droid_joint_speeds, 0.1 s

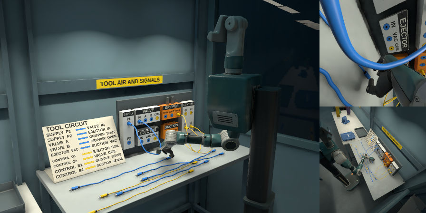R joints 13 20 -34 94 -26 -85 39, 513 -217 25, -7 -51 -85, 97 -25 7, 15, tips 17 26 107, 17 68 108, 6 44 74, -10 40 66, -22 39 59. Torso joints 852. Base. Camera -340 1050 661, 58 -79 -21, -81 -59 1

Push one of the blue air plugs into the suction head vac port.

[0.09, -0.11, -0.17, -0.24, -0.25, -0.10, -0.02, 0.84, 0.000, 0.000, 0.000, 0.000, 0.000, 0.000, 0.000, 0.000, 0.000, 0.000, 0.000, 0.000, 0.000, 0.000, 0.000, 0.000, 0.000, 0.000, 0.00]
